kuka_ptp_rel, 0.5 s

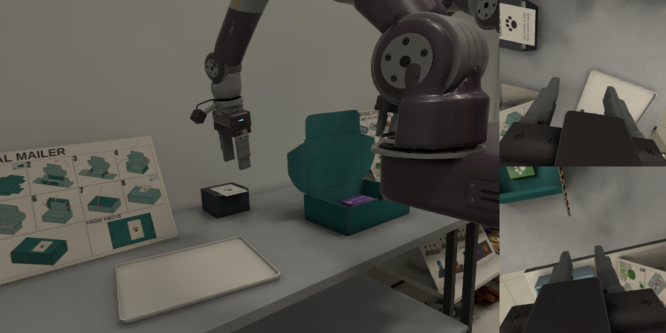R joints 24 41 12 77 15 47 -125, 536 -351 1004, 15 14 -98, 99 1 15, 35. L joints 8 33 14 89 15 38 -109, 527 217 1007, 14 -14 -98, -99 -1 -14, 66. Torso joints 759. Base. Camera -197 602 1153, 85 -49 -20, -51 -86 -7

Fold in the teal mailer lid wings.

R: PTP_REL {A1 0.30, A2 0.27, A3 -0.06, A4 -0.27, A5 0.16, A6 0.18, A7 -0.37}
L: PTP_REL {A1 -0.35, A2 -0.12, A3 -0.02, A4 0.13, A5 -0.25, A6 -0.09, A7 0.52}
SET_base({forward -0.1, left -59.6, turn_left -0.28})
